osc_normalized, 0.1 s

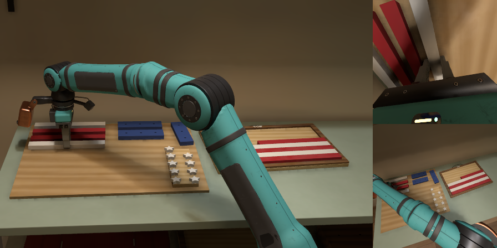R 507 809 32, 1 -3 -100, -96 -30 0, 27. Camera -910 201 823, 89 14 -43, 17 -98 5

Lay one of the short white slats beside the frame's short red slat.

[0.024, -0.061, 0.101, 0.000, 0.000, 0.000, 0.65]
